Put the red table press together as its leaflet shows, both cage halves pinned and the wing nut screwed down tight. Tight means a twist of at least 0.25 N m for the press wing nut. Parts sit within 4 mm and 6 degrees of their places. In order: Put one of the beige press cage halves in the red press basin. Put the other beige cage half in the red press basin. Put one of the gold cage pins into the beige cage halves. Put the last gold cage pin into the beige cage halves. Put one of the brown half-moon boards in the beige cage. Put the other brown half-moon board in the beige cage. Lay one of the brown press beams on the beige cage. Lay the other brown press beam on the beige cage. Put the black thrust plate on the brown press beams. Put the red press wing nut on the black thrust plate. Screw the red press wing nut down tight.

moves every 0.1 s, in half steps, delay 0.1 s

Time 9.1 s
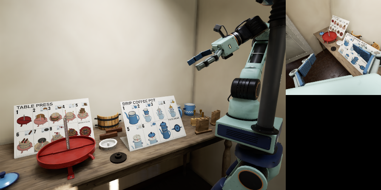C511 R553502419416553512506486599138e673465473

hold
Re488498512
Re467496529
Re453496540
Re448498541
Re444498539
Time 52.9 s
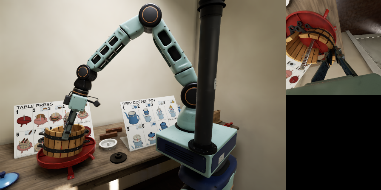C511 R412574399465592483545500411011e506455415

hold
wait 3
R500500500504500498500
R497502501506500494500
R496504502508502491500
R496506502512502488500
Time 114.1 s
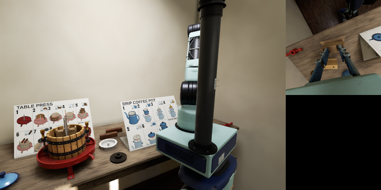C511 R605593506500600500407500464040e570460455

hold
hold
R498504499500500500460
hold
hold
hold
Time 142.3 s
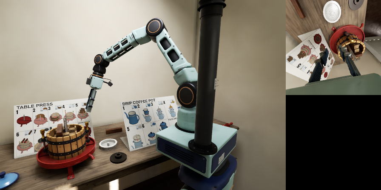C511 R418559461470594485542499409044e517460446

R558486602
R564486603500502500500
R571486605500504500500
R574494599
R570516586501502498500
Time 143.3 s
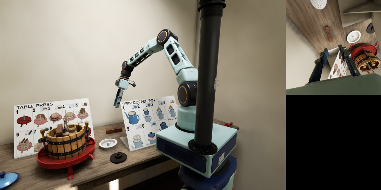C511 R450571508469594486539499408044e532469465

R517606522
R517592519
R512568514
R507538509
R502514504
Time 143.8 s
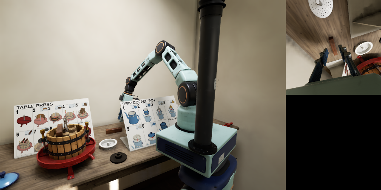C511 R455598513469594487538499408044e530482476

hold
hold
hold
hold
R494516499
R488532497501502503500
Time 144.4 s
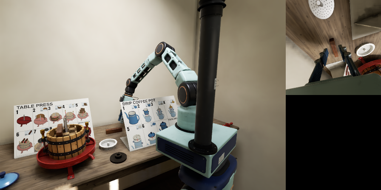C511 R455599514469594487538500408044e530482476

R482546494
R481550493
R482546494
R487536495
R493524496
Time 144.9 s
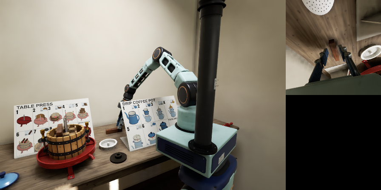C511 R450611512468594487537500407044e526489479

R495516497
hold
hold
R500500500500500500460
R500500500500500500460
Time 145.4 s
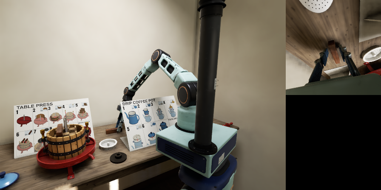C511 R449615512468594488537501407044e525491480

R500500500500500500460
R500500500500500500463
hold
hold
R500498500
R500490500
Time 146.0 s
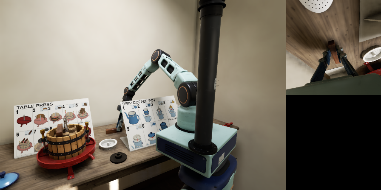C511 R449615512468594488537501407023e525492480

R500476500
R500444500
R499418502
R500422500
R500444500
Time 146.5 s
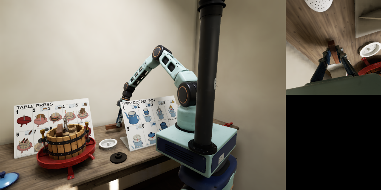C511 R449603512468594488537501407023e527485476

R500472500
hold
hold
hold
R496486491500506500500
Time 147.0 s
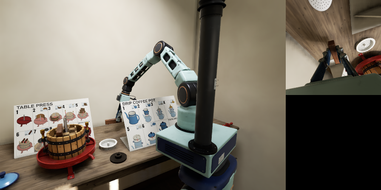C511 R449596512468594488537501407023e528481474

R490470478498512499500
R481448461498518499500
R472434449497524498500
R461424440497532498500
R452422432496536500500
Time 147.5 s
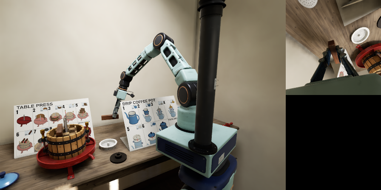C511 R443581501467594493518499402023e526468462

R441430423494542499500
R436440416494546499500
R432450404493550500500
R436458397495550501500
R440462397495550501500
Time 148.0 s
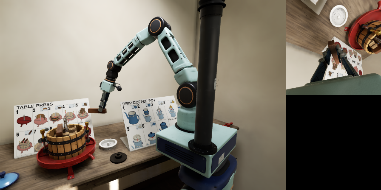C511 R427567479465594501479493403023e519458444

R446464398495548501500
R452464397495546504500
R457464396495546504500
R463466394495546504500
R466466392495548504500
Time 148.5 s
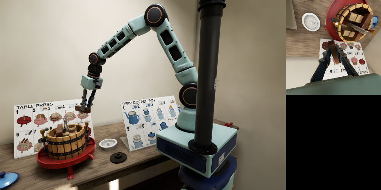C511 R414557451466593512439488422023e513452422

R478468392497548505500
R491474397497544505500
R503500413497536505500
R512528437496526502500
R511556465497516501500
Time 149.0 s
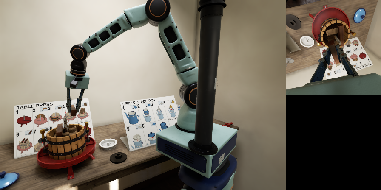C511 R411553424469592522414483451023e512451405

R507570483
R504564493500502500500
R501544498500502500500
R501520498
hold
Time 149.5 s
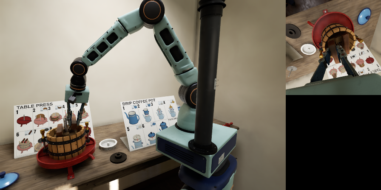C511 R412567420471593523412483456023e507454402

R500500500
hold
hold
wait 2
R500502500
R497504498
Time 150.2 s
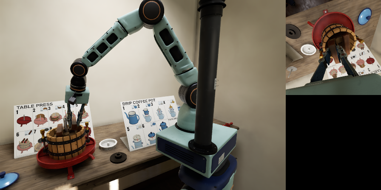C511 R412568420470593523412483456023e506454402

R495506497
R493508496500498500500
R492508498
R492508498
R495506497
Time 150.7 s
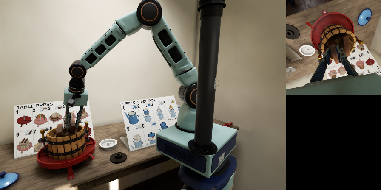C511 R411570420470593523412483455023e504455401

R495506497500498500500
R497508498
R498510499
R502508501
R503504502
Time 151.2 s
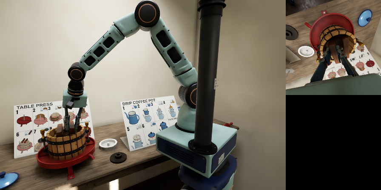C511 R410572419470593523412483455023e502457401

R503502502
R503502502
R502502501504500493500
R498502499508500486500
R495502497511500481500
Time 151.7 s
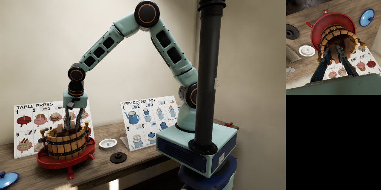C511 R410573419473593525412487454023e502457401

R493502496511500481500
R495506497506500485500
R496508500
R497506501
hold
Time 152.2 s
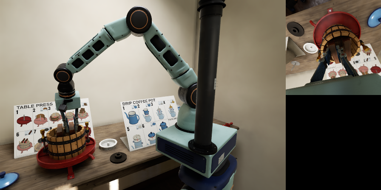C511 R409574419485594530411500454023e495462398

hold
R499504497500500500521
hold
hold
hold
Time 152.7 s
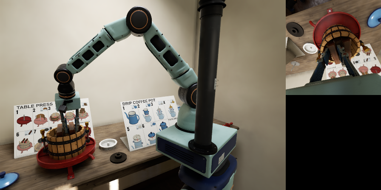C511 R409575418485594530411500454038e495463398

hold
hold
R500496500
R501492498
R503482495
R506466490
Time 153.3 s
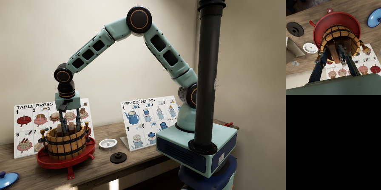C511 R409574418484594530411500454044e495462398

R508444486500500500514
R506422485
R504402489
R501388494
R503388499501498498500
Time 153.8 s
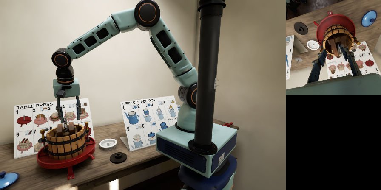C511 R411553415484594530411500454058e505455399

R504398505501494498500
R512434514498488499500
R526486522498480499500
R543534525498476499500
R557568525498476499500
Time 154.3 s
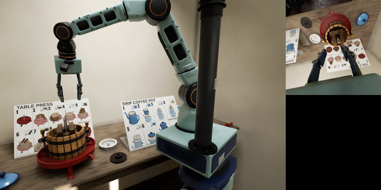C511 R414536418482594528416500446058e513451401

R568586522498480499500
R576594517498482499500
R580594510498484499500
R585598509498486499500
R582594507498488499500
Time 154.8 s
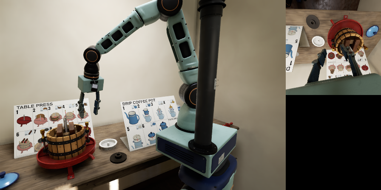C511 R435561423477595522429499429058e525446404

R584598503499488497500
R581594501499490497500
R583596501499490497500
R575586498499490497500
R567576498498492496500
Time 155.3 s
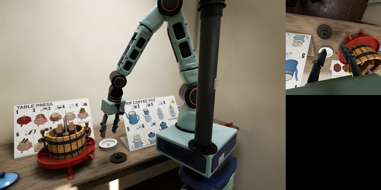C511 R455585424476595520436500423058e523447404

R549556499499494497500
R535538500
R517518499
R507508500498500499500
hold
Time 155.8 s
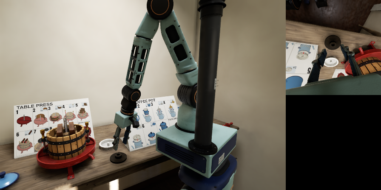C511 R467599424476595518440500420058e514451396

hold
hold
hold
hold
R497508501500506500500
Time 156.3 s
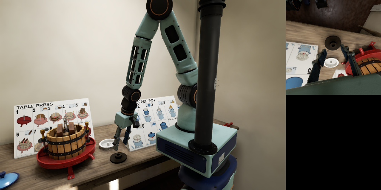C511 R467599424476596517440500420058e514451397

R493518503502514501500
R491528504503522499500
R490536506500524500500
R488544509500518500500
R489546510500510500500
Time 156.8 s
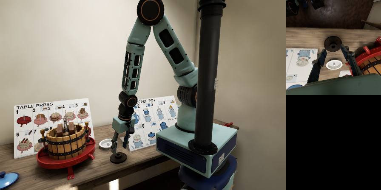C511 R465606425479596521428500430058e505456390

R490540508
R493530508
R495520504
R499510502
R502504501
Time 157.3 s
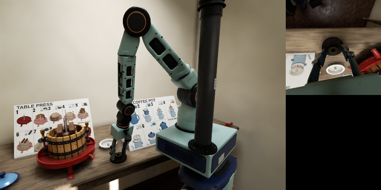C511 R463615427480596522426500432058e494465386

hold
hold
R500500500500500500460
R500500500500500500460
R500500500500500500460
R500500500500500500460
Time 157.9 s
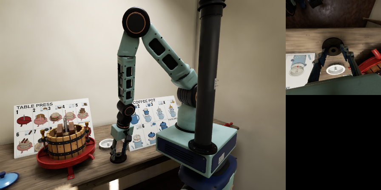C511 R463615427480596522426500432045e493466386

R500500500500500500462
hold
R498498499
R500492500
R500476500
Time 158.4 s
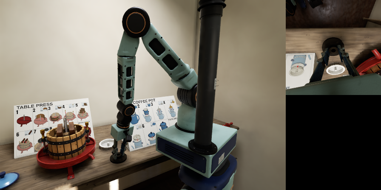C511 R463615427480596522426500432033e493466386

R500442500
R498412499
R500418500
R501440503
R499470502
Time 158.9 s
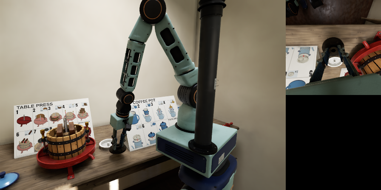C511 R463600427480596522426500432033e510453396

hold
hold
hold
hold
R493486500502498501500
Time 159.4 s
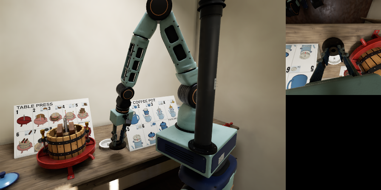C511 R463597427480596522426500432033e514451399

R484470500
R467444501499496502500
R453420505499494502500
R443408506501492503500
R437404504501490503500
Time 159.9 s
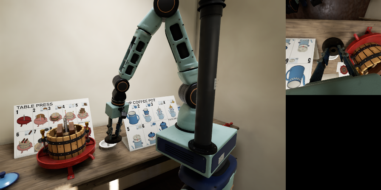C511 R455583427479595521429500430033e525446405

R427402506501490503500
R420406506501488503500
R414420505501486503500
R407434500502484504500
R398448500502480504500
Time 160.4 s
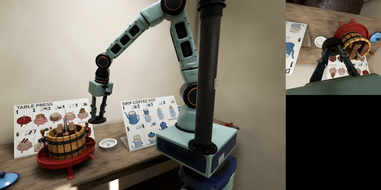C511 R434559429476595518438499422033e524446407

R394458495501474503500
R403470491502470501500
R420482485502466501500
R433492479500462500500
R446500477500462500500
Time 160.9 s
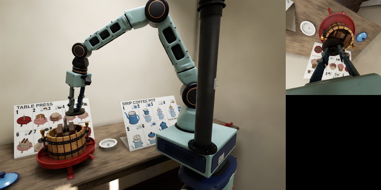C511 R410551426472595513458500409033e511452410

R461504484500474500500
R475502492500484500500
R489500498
hold
hold
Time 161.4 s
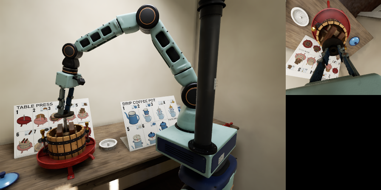C511 R400552423471596507479500402033e504456413

hold
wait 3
R501500498
R503504499
R503508499
R502508501
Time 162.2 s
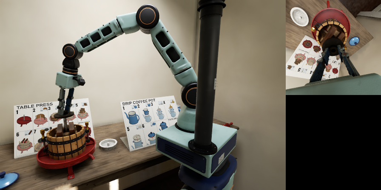C511 R401553423471596507478500402033e504456413

R500508500
R500508500
R500508500
R500508500
R502508501
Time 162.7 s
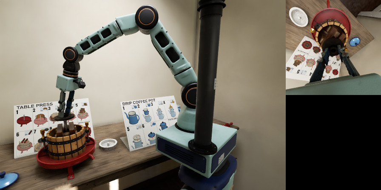C511 R401556423471595507478500402033e503457413

R502508501
R502508501
R501504498
hold
hold
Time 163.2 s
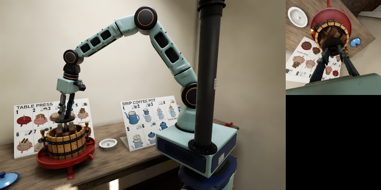C511 R401558423471595507478500402033e502457413

hold
R502504501
R502514501
R500524500
R500528500
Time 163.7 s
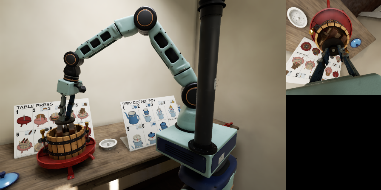C511 R401562423471595507478500402033e501458413

R500526500
R500520500
R503512499
R503504499
hold
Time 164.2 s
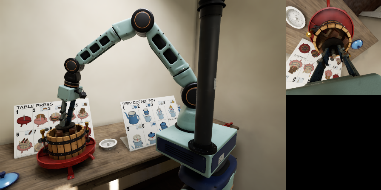C511 R401567423471595507478500402033e499459413

hold
R500502500500500500525
hold
hold
hold
hold
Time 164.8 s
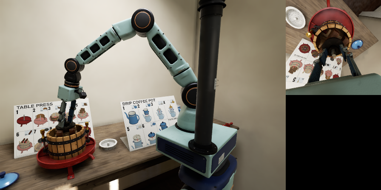C511 R401567423471595507478500402057e499460413

hold
R500498500
R501494498
R505480499
R511464497
R519452507500504500496
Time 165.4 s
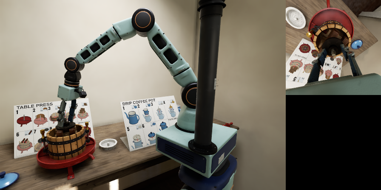C511 R402564423471595507478500402058e502458413

R526446522501512498500
R531452549499522497500
R534474580498534499500
R536496605498542499500
R537508617498542499500
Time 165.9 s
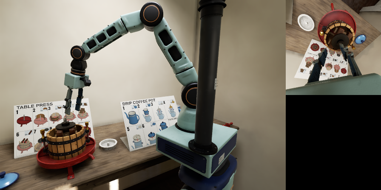C511 R409553433473596511463500407054e508454413

R538512620500540500500
R545514620499538502500
R552516619499534502500
R562516623501532503500
R569516620502528501500
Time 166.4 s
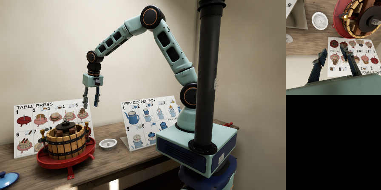C511 R420557466478596518432498427054e510454420

R572514610502526501500
R575514598502522501500
R584516594502520501500
R590514591502520501500
R590514588502520501500
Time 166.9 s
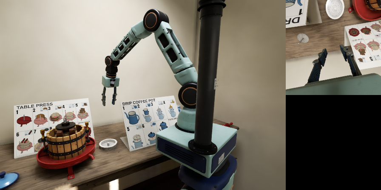C511 R441561495481595524416497445054e514454428

R589514585500518500500
R588514587500518500500
R592514585503520499500
R596514580503520499500
R604514571502518501500
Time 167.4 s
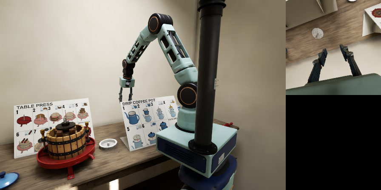C511 R468565521486595528407497463054e520455439

R609514563501516498500
R615514554501516498500
R614514551501516498500
R618514549501518498500
R619514547501518498500
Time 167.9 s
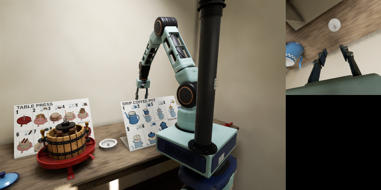C511 R496569536490595530403498476054e527456445

R622514542501518498500
R621514532501516498500
R624514522501516498500
R628514515501518498500
R628516511499520497500
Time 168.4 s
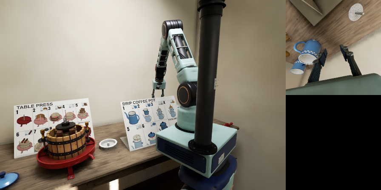C511 R529573546496595531400499492054e537457452

R626516507499520497500
R628514504499520497500
R628514497498520499500
R625516488498520499500
R627518482498522499500
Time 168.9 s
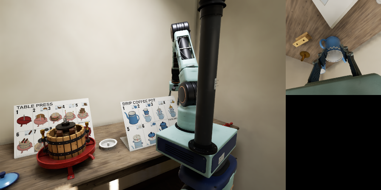C511 R564577548503595530401500511054e548459456

R625518477497524501500
R631522471497526501500
R626526463496528500500
R622528456495530501500
R615530452493532503500
